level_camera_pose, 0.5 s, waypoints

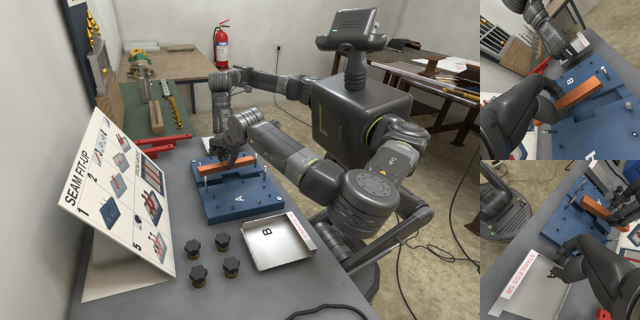R -39 495 893, -10 94 31, 29 33 -90, 15, tips 15 32 125, 24 62 126, 6 62 125, -10 40 66, -21 39 60. L -34 459 686, -10 99 5, 45 9 -89, 20, tips 16 -31 124, 23 -66 125, 6 -66 125, -10 -43 56, -22 -42 51. Base. Camera 1353, 1 55 84, 100 -2 0
R490624473490594531529533410015t500500500i500500500m500500500r500500500l500500500 L492615421490599505545509411020t500500500i500500500m500500500r500500500l500500500 B500500500

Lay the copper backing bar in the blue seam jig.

R490624473491595531528532410014i500501500m500499500 L496622422491599506531509405005t502476490i499512496m500511496r500501500l501501501 B500501500
